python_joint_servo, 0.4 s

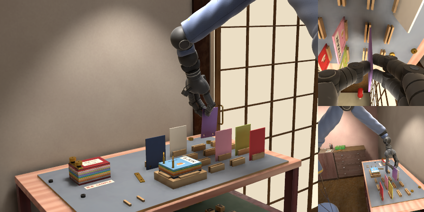R joints -14 131 -23 98 -65 15 143, 461 -923 207, -23 -37 -90, 75 -66 8, 0, tips 0 -11 176, 15 9 178, -15 10 178. Torso joints 617. Base. Camera 377 673 552, 17 -97 -20, -99 -17 -2
arm.servo_j([-0.248, 2.283, -0.405, 1.719, -1.127, 0.260, 2.501])
arm.gripper.move(0.000)
arm.move_thumb(0.000, -0.011, 0.176)
arm.move_index(0.015, 0.009, 0.178)
arm.move_middle(-0.015, 0.010, 0.178)
torso.move(0.617)
base.move(0.000, 0.000, 0.000)

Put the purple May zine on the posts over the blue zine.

arm.servo_j([-0.009, 2.354, -0.564, 1.855, -0.930, 0.204, 2.456])
arm.move_thumb(0.000, 0.009, 0.165)
arm.move_index(0.015, -0.009, 0.169)
arm.move_middle(-0.015, -0.006, 0.170)
